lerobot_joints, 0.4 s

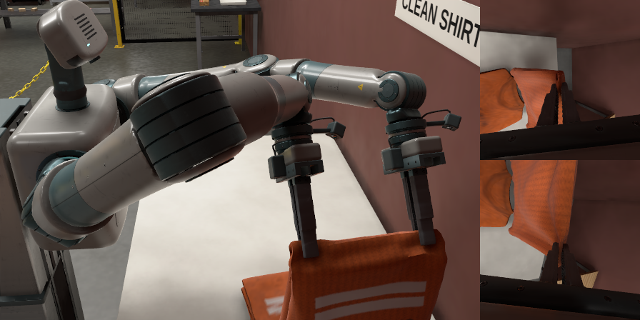R joints 141 39 -125 122 -75 104 59, 489 -351 1227, 8 -59 -81, 10 -80 59, 7. L joints 106 -18 -91 36 -59 67 60, 697 -324 1216, 7 -58 -81, 10 -80 59, 8. Torso joints 744. Base. Camera 332 -958 1733, 7 87 -48, 100 -8 -1
{"right_j1.pos": 140.7, "right_j2.pos": 38.8, "right_j3.pos": -124.9, "right_j4.pos": 122.2, "right_j5.pos": -75.0, "right_j6.pos": 104.3, "right_j7.pos": 59.4, "right_grip.pos": 6, "left_j1.pos": 106.0, "left_j2.pos": -17.5, "left_j3.pos": -90.9, "left_j4.pos": 36.0, "left_j5.pos": -58.8, "left_j6.pos": 67.2, "left_j7.pos": 59.5, "left_grip.pos": 6, "t1.pos": 744.2, "forward.pos": 0.0, "left.pos": 0.0, "turn_left.pos": 0.0}

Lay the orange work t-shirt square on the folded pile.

{"right_j1.pos": 138.6, "right_j2.pos": 40.2, "right_j3.pos": -127.4, "right_j4.pos": 124.6, "right_j5.pos": -79.2, "right_j6.pos": 102.4, "right_j7.pos": 61.2, "right_grip.pos": 4, "left_j1.pos": 103.4, "left_j2.pos": -18.6, "left_j3.pos": -91.7, "left_j4.pos": 36.1, "left_j5.pos": -59.9, "left_j6.pos": 63.7, "left_j7.pos": 59.7, "left_grip.pos": 3, "t1.pos": 745.2, "forward.pos": 0.1, "left.pos": 0.1, "turn_left.pos": 0.0}
